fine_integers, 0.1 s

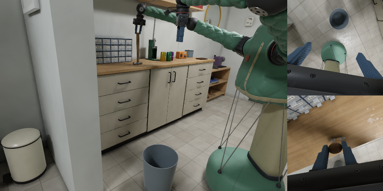R 945 -591 1174, 14 -21 -97, -83 -55 0, 32. L 631 117 1129, 0 0 -100, 0 -100 0, 110. Camera 756 1096 1132, 6 -94 -33, -100 -8 4
94473,-59134,117417,26420,-14195,3423,3227,63083,11739,112882,-31392,-6,46,11000

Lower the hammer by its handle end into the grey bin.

92163,-55430,121017,26710,-14202,2922,100,63069,11732,112882,-31386,-12,45,11000
